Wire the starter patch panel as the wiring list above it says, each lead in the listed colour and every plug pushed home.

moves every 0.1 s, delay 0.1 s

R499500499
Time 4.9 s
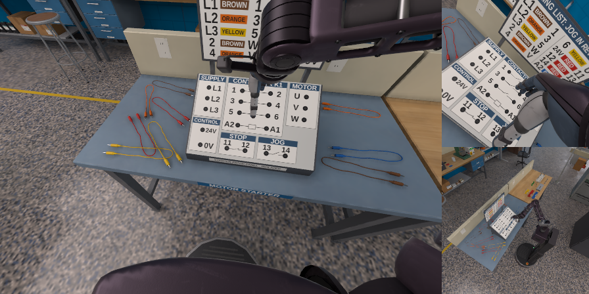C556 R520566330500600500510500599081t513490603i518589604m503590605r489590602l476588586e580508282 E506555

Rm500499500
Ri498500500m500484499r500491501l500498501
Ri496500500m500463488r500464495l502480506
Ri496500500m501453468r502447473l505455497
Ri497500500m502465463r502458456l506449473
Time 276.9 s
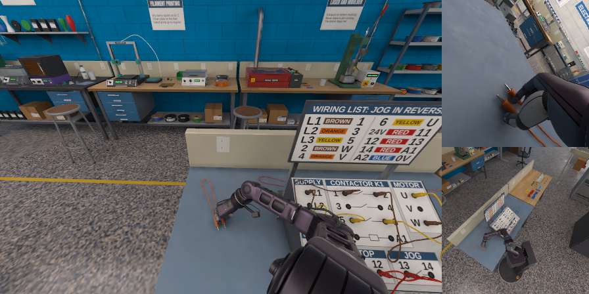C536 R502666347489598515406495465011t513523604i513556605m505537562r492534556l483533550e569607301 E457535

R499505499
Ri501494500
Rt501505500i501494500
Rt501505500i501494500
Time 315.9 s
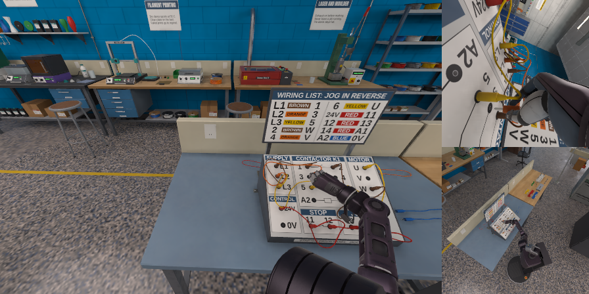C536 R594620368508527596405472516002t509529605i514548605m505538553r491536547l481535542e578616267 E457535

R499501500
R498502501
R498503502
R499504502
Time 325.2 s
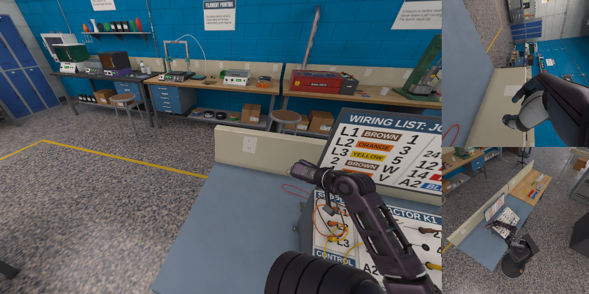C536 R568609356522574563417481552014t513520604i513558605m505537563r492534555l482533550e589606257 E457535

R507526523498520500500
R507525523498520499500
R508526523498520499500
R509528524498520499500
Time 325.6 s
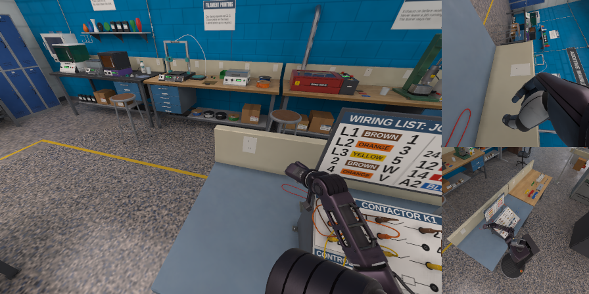C536 R572620365539575553434483573014t513520604i513558605m505537563r492534555l482533550e582613264 E457535

R510533528495518498500
R512537533492515496500e477509538
R514541536489513494500
R513542535488512494500
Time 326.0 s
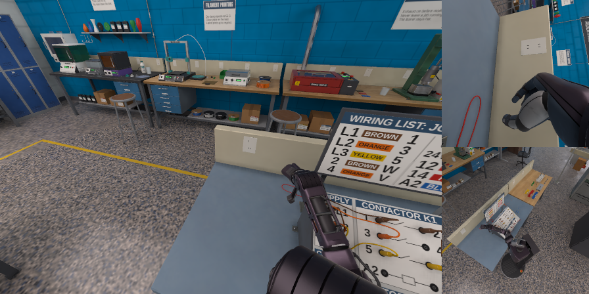C536 R578634377552577536453491588014t513520604i513558605m505537563r492534555l482533550e573619276 E457535

R512543532489512494500
R510543527490511494500
R507540518492509495500
R503532510494506497500
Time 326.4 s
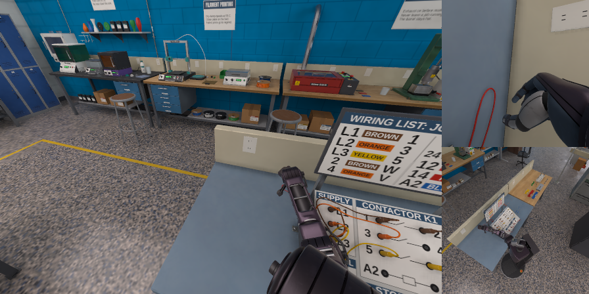C536 R583652389563577515468509594014t513520604i513558605m505537563r492534555l482533550e564617293 E457535

R501518503
R500506500
R499500499500500500500
R499499499
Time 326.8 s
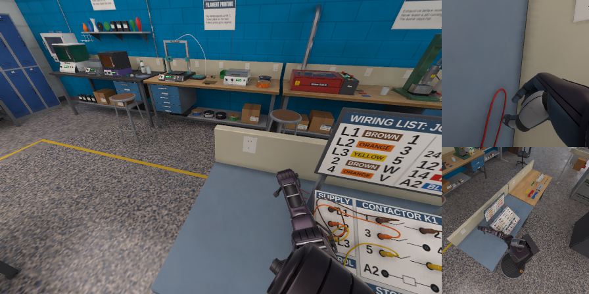C536 R584658390565576509471513595014t513520604i513558605m505537563r492534555l482533550e560616298 E457535

hold
hold
hold
R500499499
hold
R500499499
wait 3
R499507499
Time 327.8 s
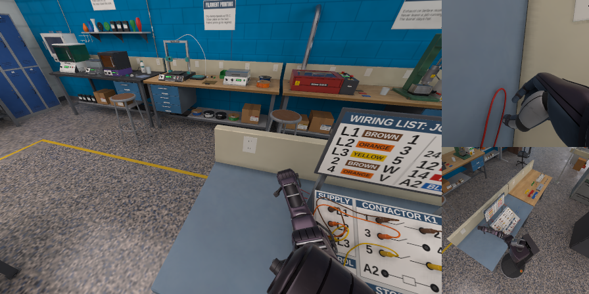C536 R584658390564576509471513595014t513520604i513558605m505537563r492534555l482533550e560616298 E457535

R498515498
R498518498
R498514499
R499508499
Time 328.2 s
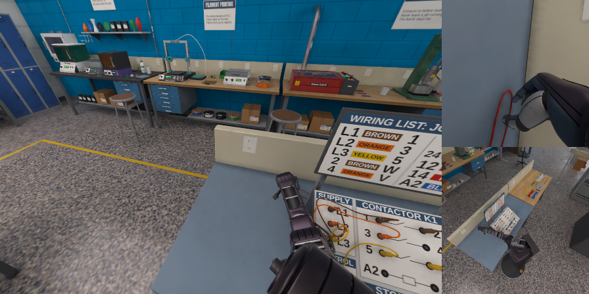C536 R584663390564576509471513595014t513520604i513558605m505537563r492534555l482533550e559616298 E457535

hold
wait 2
R499500499
R499501499
R499501500
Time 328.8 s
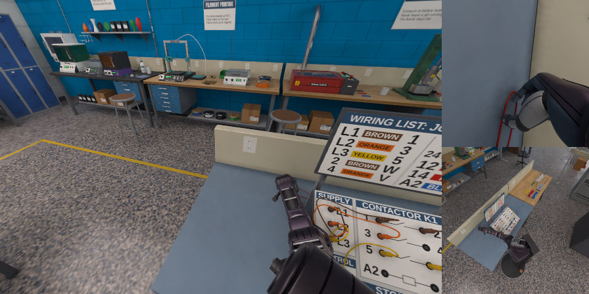C536 R584665390565576509471513595014t513520604i513558605m505537563r492534555l482533550e558617299 E457535

hold
Ri500501501
hold
Ri500502501
R494501497
R484501494499499500500
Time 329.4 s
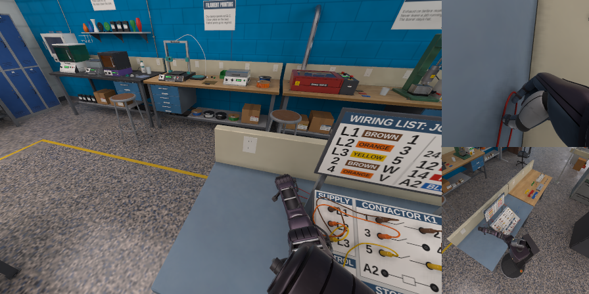C536 R584666390565576510471513595014t513520604i513557605m505537563r492534555l482533550e558617299 E457535

R474501491498498502500i500502500
R467501489498497504500i501502500
R464501488498497505500
R463501488497497505500
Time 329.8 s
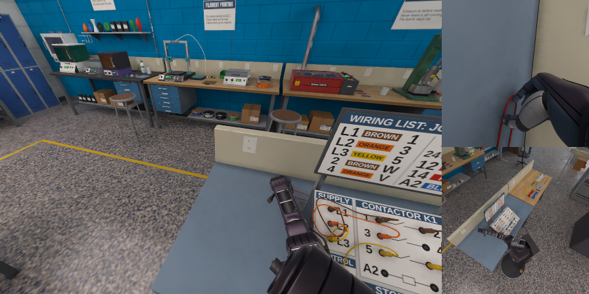C536 R575665387562577510469513594015t513520604i512559605m505537563r492534555l482533550e556620295 E457535

R463501488496496505500
R463501488497496505500
R463501488497496506500
R463501488497496506500i501501500
